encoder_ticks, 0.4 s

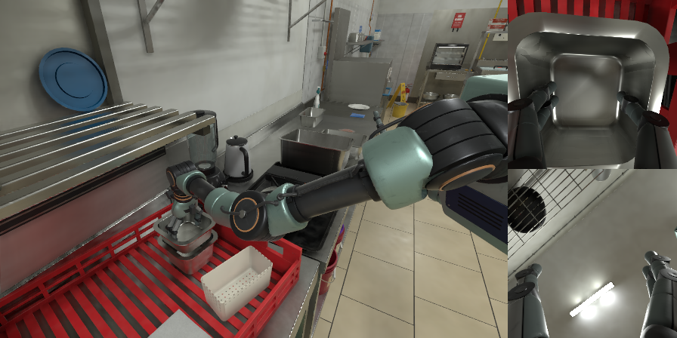R joints 25 -3 56 161 -93 169, 564 -141 1352, 10 29 95, -99 15 6, 126, tips 0 -83 141, 12 81 143, -12 82 143. L joints 32 40 50 -146 79 -79, 546 606 1038, 16 5 -99, 59 -81 5, 88, tips 0 46 149, 12 -60 149, -12 -59 149. Torso joints 942. Camera -162 573 1628, 85 -24 -47, -28 -96 0
2329,2015,2680,3874,987,3966,126,0,-83,141,12,81,143,-12,82,143,2411,2507,2617,391,2951,1154,88,0,46,149,12,-60,149,-12,-59,149,942

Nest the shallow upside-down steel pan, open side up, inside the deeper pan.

2329,2016,2680,3875,987,3966,126,0,-83,141,12,82,142,-12,82,142,2410,2506,2617,401,2936,1145,126,0,94,132,12,-105,125,-12,-104,126,942
